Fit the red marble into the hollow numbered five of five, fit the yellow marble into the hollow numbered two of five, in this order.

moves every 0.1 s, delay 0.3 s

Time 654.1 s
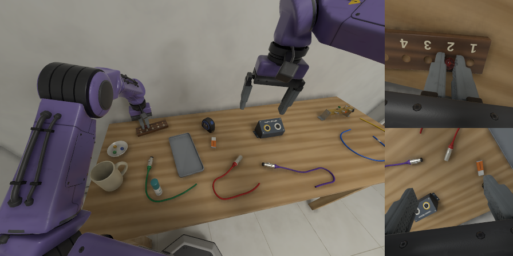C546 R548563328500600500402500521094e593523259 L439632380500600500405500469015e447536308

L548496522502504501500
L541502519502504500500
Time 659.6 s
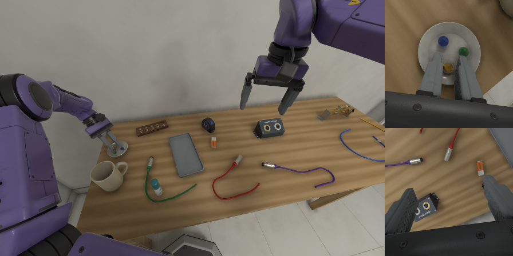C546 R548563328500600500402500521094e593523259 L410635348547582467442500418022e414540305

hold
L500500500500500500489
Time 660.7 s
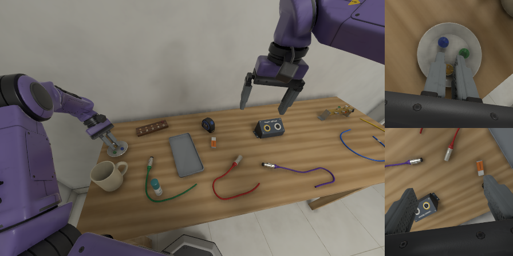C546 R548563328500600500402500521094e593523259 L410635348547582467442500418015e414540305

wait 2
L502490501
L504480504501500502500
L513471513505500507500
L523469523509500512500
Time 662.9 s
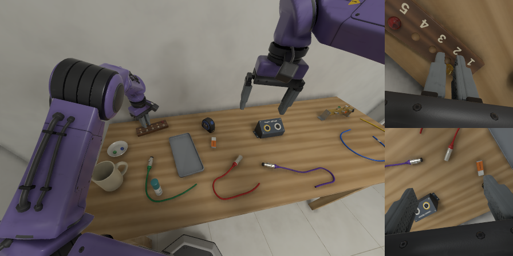C546 R548563328500600500402500521094e593523259 L440629378500600500442500418015e454535306

L500517500
L500513501
hold
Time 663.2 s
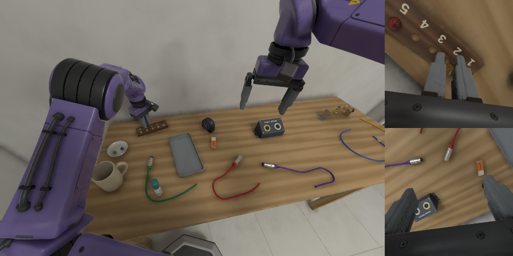C546 R548563328500600500402500521094e593523259 L440630378500600500442500418015e454536306

L500503500
L500501500
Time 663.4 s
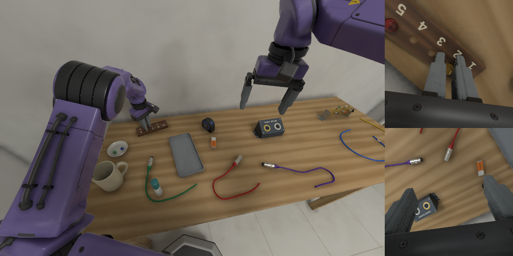C546 R548563328500600500402500521094e593523259 L440633378500600500442500418015e454537307

hold
hold
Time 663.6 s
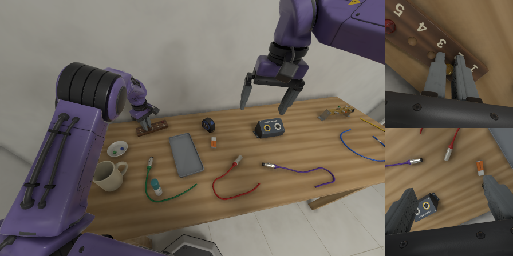C546 R548563328500600500402500521094e593523259 L440634379500600500442500418015e454537307

L500501500500500500516
hold
hold
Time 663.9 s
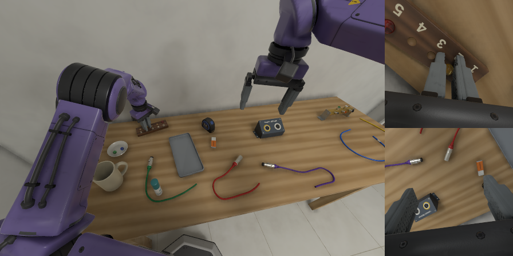C546 R548563328500600500402500521094e593523259 L440634379500600500442500418015e454537307

hold
L500494499
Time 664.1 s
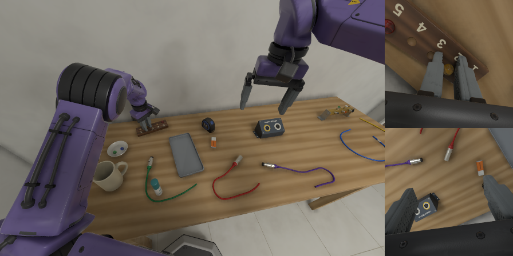C546 R548563328500600500402500521094e593523259 L440635379500600500442500418031e454537307

L500486498
L500474494
L500462488
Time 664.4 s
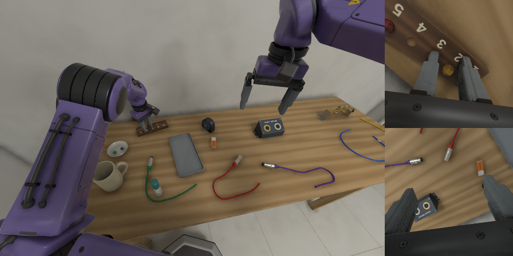C546 R548563328500600500402500521094e593523259 L440635379500600500442500418031e454537307

L500453482
L500449476
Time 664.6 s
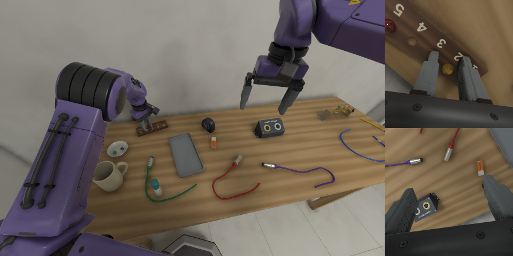C546 R548563328500600500402500521094e593523259 L440632378500600500442500418031e454535306

L500453474
L500461476
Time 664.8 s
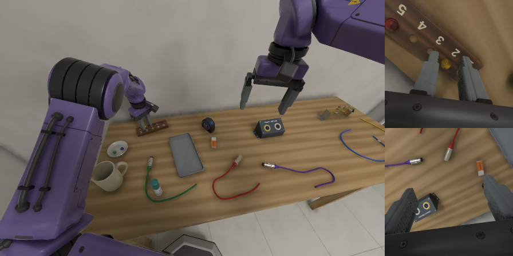C546 R548563328500600500402500521094e593523259 L440626376500600500442500418031e455531302

L499472482
hold
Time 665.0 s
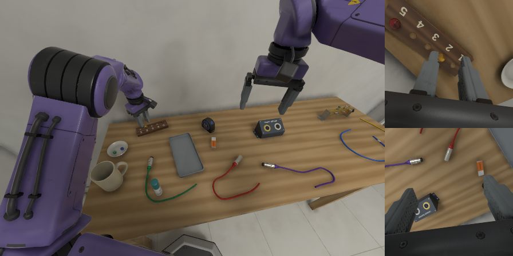C546 R548563328500600500402500521094e593523259 L440618373500600501442501418031e455525297

hold
hold
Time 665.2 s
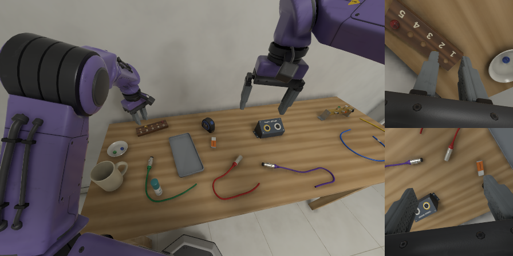C546 R548563328500600500402500521094e593523259 L440612369500600501442501418031e455522293

hold
hold
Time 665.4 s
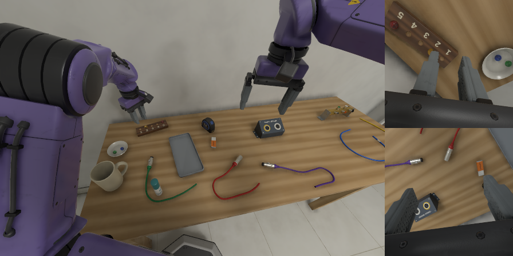C546 R548563328500600500402500521094e593523259 L440610368500600500442500418031e455521292

hold
hold
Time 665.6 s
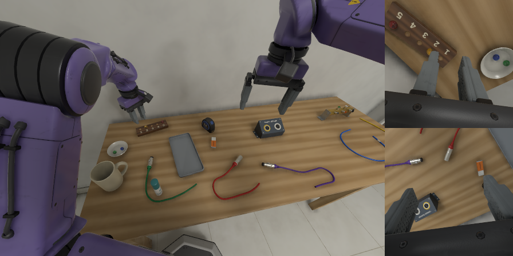C546 R548563328500600500402500521094e593523259 L440610367500600500442500418031e455521292

hold
hold
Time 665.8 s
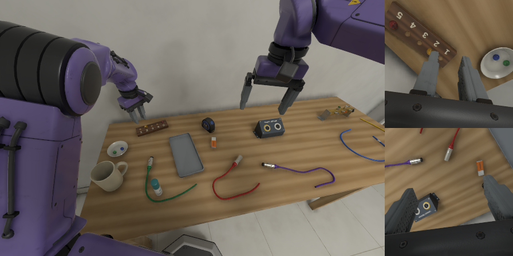C546 R548563328500600500402500521094e593523259 L440610367500600500442500418031e455521292

hold
hold
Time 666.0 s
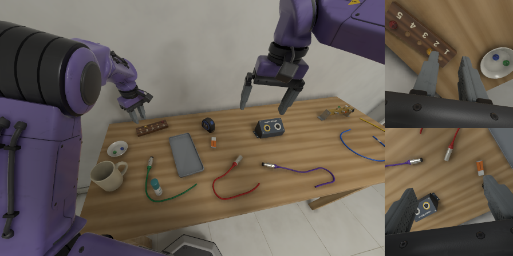C546 R548563328500600500402500521094e593523259 L440610367500600500442500418031e455521292

hold
hold
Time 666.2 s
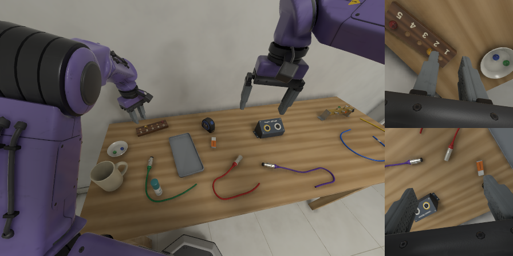C546 R548563328500600500402500521094e593523259 L440610367500600500442500418031e455521292

hold
hold
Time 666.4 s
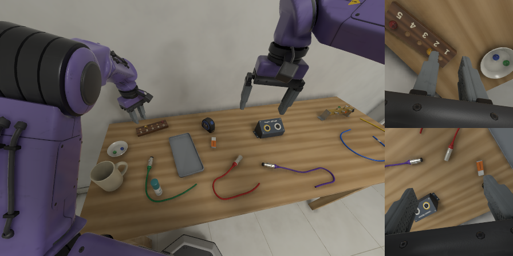C546 R548563328500600500402500521094e593523259 L440610367500600500442500418031e455521292

done
